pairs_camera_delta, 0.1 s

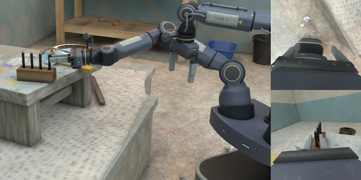R -338 -128 1664, -99 7 -10, -12 -38 92, 22. L 164 -60 1455, -6 91 40, -48 -38 79, 110. Camera 878, 4 -92 -38

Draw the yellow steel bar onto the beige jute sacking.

R: position x=+16 y=-1 z=+2 rotation rx=-0.4 ry=+0.7 rz=-0.5 grip=+38 | L: position x=-14 y=+0 z=+22 rotation rx=+4.1 ry=-3.4 rz=+3.5 grip=-40
